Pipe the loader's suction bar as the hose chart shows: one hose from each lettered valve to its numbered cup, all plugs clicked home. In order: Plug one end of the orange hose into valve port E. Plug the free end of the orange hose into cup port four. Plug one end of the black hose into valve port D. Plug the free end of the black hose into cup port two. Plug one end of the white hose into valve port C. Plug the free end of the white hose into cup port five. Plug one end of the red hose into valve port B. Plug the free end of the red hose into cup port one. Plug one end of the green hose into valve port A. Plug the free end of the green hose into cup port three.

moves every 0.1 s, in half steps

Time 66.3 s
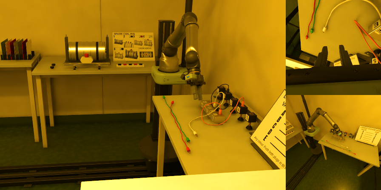C521 R574646617512579440583526550028e572558732

R471554437487560450500
R470566439488546461500
R477556455492526477500
R489536475497510492500
R495516489
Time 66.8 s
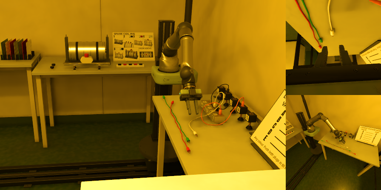C521 R567660603511571430599500515028e564571722

hold
hold
hold
hold
hold
R501506492
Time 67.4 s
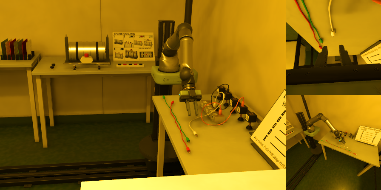C521 R567661603511571430599500515028e564572721

R504516484
R507532471
R506544460
R507556456
R504558458
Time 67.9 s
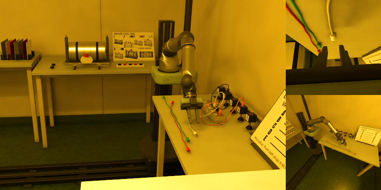C521 R569670595511571430599500515028e567586715

R505546470500498500500
R504532482
R501518490
R501512494
R500504498
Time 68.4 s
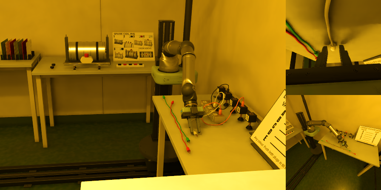C521 R569679590511571431599500516028e567598712

hold
hold
R500500500500500500472
hold
hold
hold
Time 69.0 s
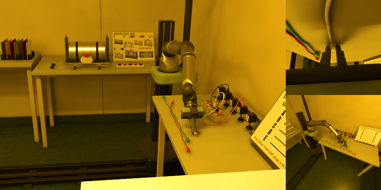C521 R569679590511571430599500516013e567598712

hold
hold
R500474502
R498448504
R497436506
R500444504
